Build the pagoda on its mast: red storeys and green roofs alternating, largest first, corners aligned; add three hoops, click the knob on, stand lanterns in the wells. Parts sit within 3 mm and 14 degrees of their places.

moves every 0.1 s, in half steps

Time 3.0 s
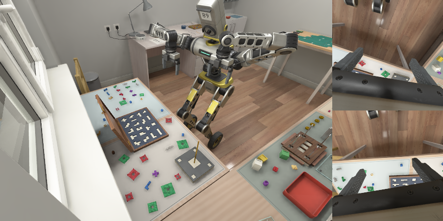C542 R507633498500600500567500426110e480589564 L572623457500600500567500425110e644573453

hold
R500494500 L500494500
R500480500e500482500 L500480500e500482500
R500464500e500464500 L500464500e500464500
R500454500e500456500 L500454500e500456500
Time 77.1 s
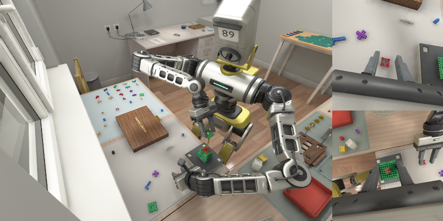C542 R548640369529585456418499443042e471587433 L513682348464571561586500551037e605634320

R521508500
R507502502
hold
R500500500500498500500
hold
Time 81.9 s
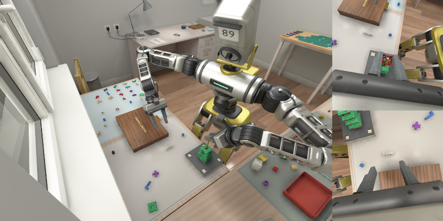C542 R495660402530585456418500443055e467604496 L548649372460571558582500557023e639617319

L500584500
L502568499
L502546499
L499526498
L500512500
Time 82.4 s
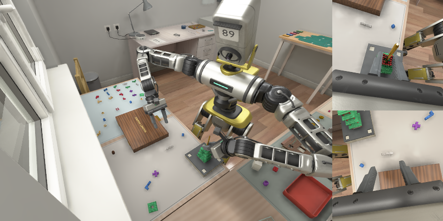C542 R495660402530585456418500443055e467604496 L548665372459571558582500557023e640623320

hold
L500500500
hold
hold
L500500500500500500512
hold
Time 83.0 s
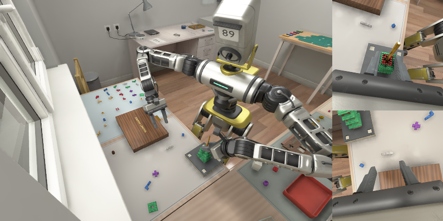C542 R495660402530585456418500443055e467604496 L548665372459571558582500557035e640623320

hold
hold
L503496497
L516478478
L524460457500498500500
L495470447500484500500
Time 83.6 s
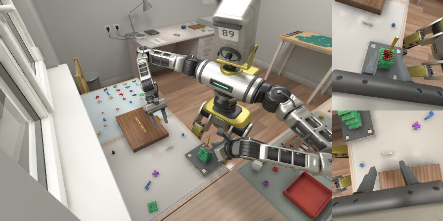C542 R495660402530585456418500443055e467604496 L551660367459571557582500558035e644620322

L461490445500470500500
L440504444500464500500e482500491
L436510445500464500500e471502488
L435514450500464500500e469508489
L433516450500464500500e463510489
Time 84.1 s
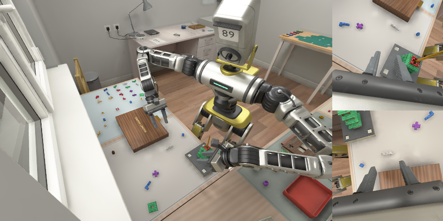C542 R495660402530585456418500443055e467604496 L536661352443571542560500580035e639620320

L433518450500464500500
L433518448500462500518
L433520448498462501500
L431520451498464501500
L429522450500464500500
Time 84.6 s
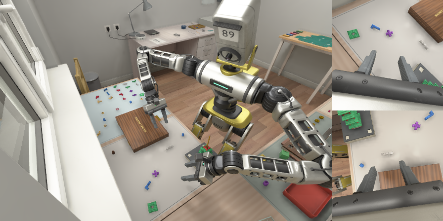C542 R495660402530585456418500443055e467604496 L518666338433571520529500596053e626624317

L431524449500462500500
L431526449498462501500
L428530448498464501500
L428534446500464500500e430522510
L428536448500464500500e427522515
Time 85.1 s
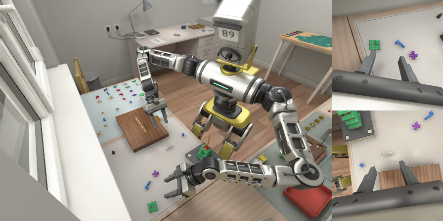C542 R495660402530585456418500443055e467604496 L498674324430571497494499600053e608630318

L436534451498468501500e435524519
L447534459498472501500e442522521
L463528470500482500500
L477520482500490500500
hold
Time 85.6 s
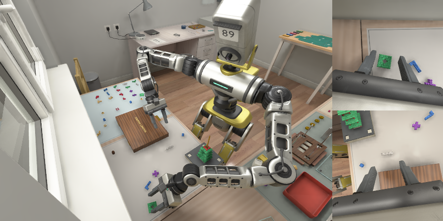C542 R495660402530585456418500443055e467604496 L485682314432571482474500596053e594634323

L497502499
hold
hold
L500514500
L500528500
L500534500
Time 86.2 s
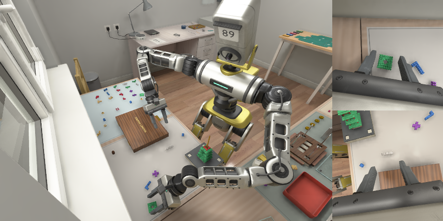C542 R495660402530585456418500443055e467604496 L485685314432571481473500596053e593636324

L500532500
L500522500
L500512500
hold
hold
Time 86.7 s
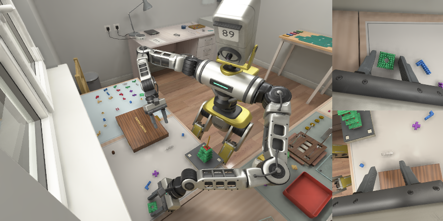C542 R495660402530585456418500443055e467604496 L485690314432571481473500596053e593638325

L500500500500500500477
hold
hold
hold
R498502501 L502496499
R487504511 L502472499500500500492
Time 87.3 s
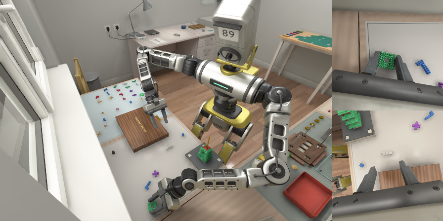C542 R494660402530585456418500443055e467604496 L485690314432571481473500596037e593638325

R470508524 L500444500500504500500
R448512546500498500500 L510422511500516500500
R429516561 L523410524500530500500
R421518568 L536408534500536500500
R418518571 L546412544500538500500
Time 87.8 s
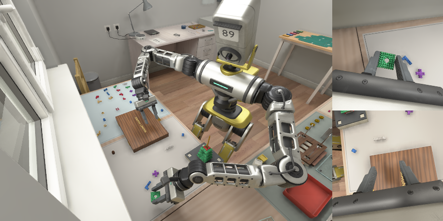C542 R479664414531585457418500442055e474608509 L489669319429571494491500600037e600628319

R418516571 L552418548500540500500e548454480
R418516571 L555422552500540500500
R418518571 L558428555502538499500
R418518571501500502479 L560434556502538499500
R418518571 L563440559500540500500
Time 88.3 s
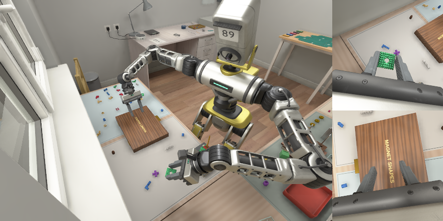C542 R456669434531585456418500442052e480610516 L505649333432571519527500596037e614619316

R417518569500498500500 L564448561500540500500
R419520568 L567456562502538499500
R419524568 L570462566502538499500
R417526569 L575470568500540500500
R419528568 L580480571500540500500
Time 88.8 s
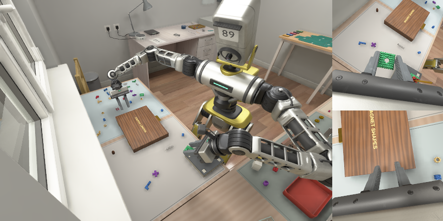C542 R434674453531584456419500442034e476610512 L524637350443571542560501580037e624616316

R423532567e466496452 L580494573502536499500e523500505
R427534561 L580504573502534499500e540498508
R434526551501500504500 L576514566502528499500
R459522534 L565522557500522500500
R482514516 L545520542500514500500
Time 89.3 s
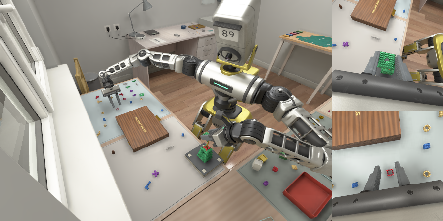C542 R417682467531585457419500441034e467611498 L544639369457571556580501560037e635616318

R493506504 L528514527502508499500
R498502501 L514508512
R500500500
hold
hold
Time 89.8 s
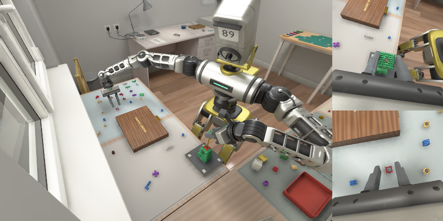C542 R416683468531585457419500442034e467611497 L548641372459570558582500558037e638617319

R502512499 L498508501
R502526499 L498520501
R502532499 L499536503
R500530500 L500552500
R501520502 L502566499
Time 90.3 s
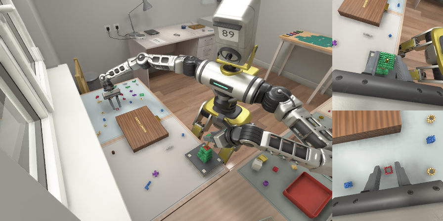C542 R416689468531585457419500442034e466614494 L548648373459570558582500557037e639620319

R500510500 L502572499
L500558500
L500540500
L500522500497500499500
L499510498
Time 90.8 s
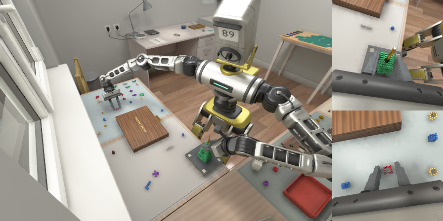C542 R416690468531585457419500442034e466615494 L548662373459571558582500558037e640624321

hold
L500500500
hold
hold
R500500500500500500477 L500500500500500500513
hold
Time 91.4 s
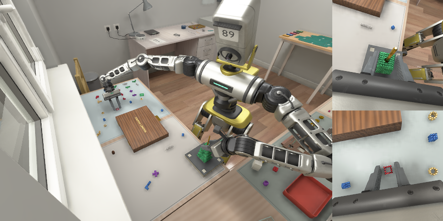C542 R416690468531585457419500442019e466615494 L548662372459571558582500558050e639624321

hold
hold
R500486500 L508490487
R500458500 L524472465
R511440494500492500500 L541464445
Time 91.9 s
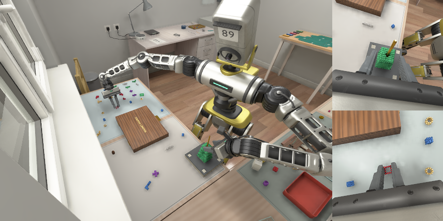C542 R417684468531585457419500441018e467613496 L551658367459571557582500558050e643622322

R528440482500478500500 L554468432
R546444468500466500500 L560476426500502500510
R563448454499462498500 L562482425
R575452446499464498500 L557490431
R580456442500464500500 L550500440
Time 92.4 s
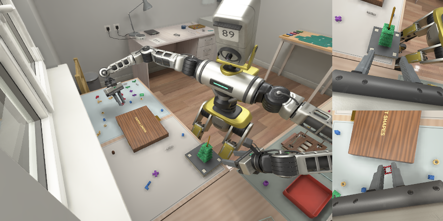C542 R432670457542585469441500419018e471607505 L567653348460571558582500557060e659613330

R582458442500464500500 L536506457500500500500
R584460441499466498500 L521510474
R584464441499468498500 L509508489
R583466439499468498500 L503504497
R583466439499468498500
